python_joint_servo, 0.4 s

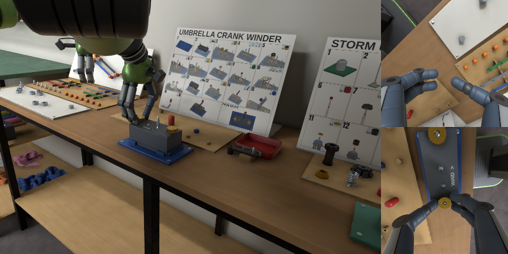R joints -47 -1 91 -31 -65 -125, 406 51 75, -2 0 -100, -100 2 2, 23, tips 0 -21 145, 12 19 147, -12 20 147. L joints 10 -7 103 -25 -65 -139, 459 327 109, -1 0 -100, 70 72 -1, 22, tips 0 20 130, 12 -19 131, -12 -19 130. Torso joints 720. Base. Camera -50 -405 302, 78 51 -37, 56 -83 5
right.servo_j([-0.814, -0.012, 1.585, -0.543, -1.137, -2.185])
right.gripper.move(0.023)
right.move_thumb(0.000, -0.021, 0.145)
right.move_index(0.012, 0.019, 0.147)
right.move_middle(-0.012, 0.020, 0.147)
left.servo_j([0.166, -0.125, 1.802, -0.433, -1.126, -2.435])
left.gripper.move(0.022)
left.move_thumb(0.000, 0.020, 0.130)
left.move_index(0.012, -0.019, 0.131)
left.move_middle(-0.012, -0.019, 0.130)
torso.move(0.720)
base.move(0.000, 0.000, 0.000)

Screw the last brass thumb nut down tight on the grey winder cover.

right.servo_j([-0.725, -0.071, 1.647, -0.154, -0.888, -2.902])
right.gripper.move(0.024)
right.move_thumb(0.000, -0.022, 0.145)
right.move_middle(-0.012, 0.021, 0.147)
left.move_middle(-0.012, -0.019, 0.131)
